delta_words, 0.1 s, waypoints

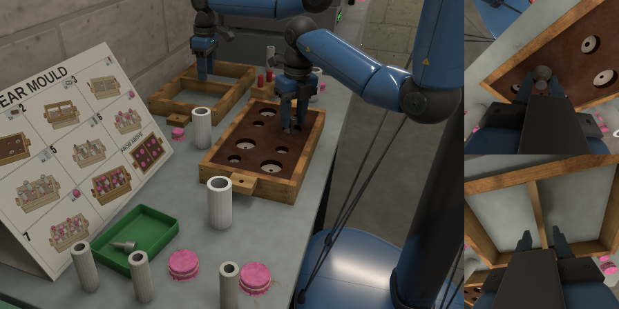R -83 478 1192, 0 100 0, 36 0 93, 44. L 156 483 884, 0 100 0, -92 0 -40, 35. Base. Camera 555, 0 55 83, 100 0 0

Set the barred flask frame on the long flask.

R near 1 L up 3 near 1 cw 23 B501500500
